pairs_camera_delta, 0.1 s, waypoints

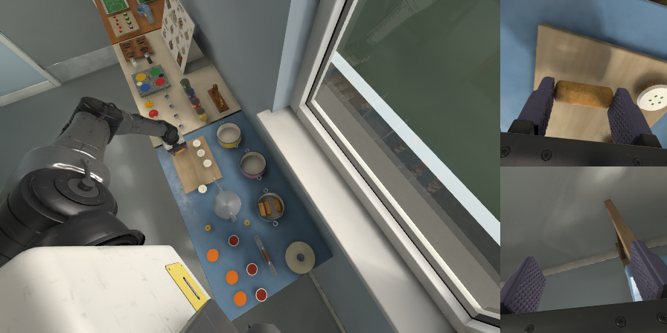R -249 718 616, 0 36 93, -32 -88 34, 94. L -361 -91 1022, 0 36 93, 85 -49 19, 60. Base. Head 46 69. Camera 976, 0 -36 -93

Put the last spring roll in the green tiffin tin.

R: position x=-1 y=-1 z=+1 rotation rx=+0.1 ry=+0.0 rz=+0.0 | L: position x=+2 y=-6 z=-18 rotation rx=-0.1 ry=+0.0 rz=+0.3 grip=-1 | base forward=+0 left=+0 turn_left=+0.0 | head pan=-0.3 tilt=-0.1
